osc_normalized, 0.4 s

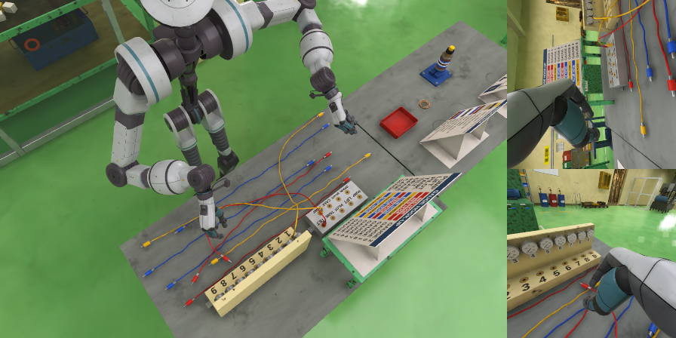R 535 -254 131, 33 22 -92, 57 -82 1, 12, tips 22 35 154, 23 81 155, 9 54 93. L 541 471 224, 59 53 -60, -70 71 -7, 14, tips 21 -34 153, 23 -82 154, 9 -54 93. Base. Camera 1021 -468 1580, -38 30 -88, 62 78 0

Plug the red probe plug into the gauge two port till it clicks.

[0.043, -0.023, 0.004, -0.120, 0.123, 0.418, 0.79, 0.000, 0.000, 0.000, 0.000, 0.000, 0.000, 0.000, 0.000, 0.000, -0.001, 0.000, 0.002, 0.000, 0.000, 0.000, 0.76, 0.000, 0.000, 0.000, 0.000, 0.000, 0.000, 0.000, 0.000, 0.000, 0.000, 0.000, 0.000]
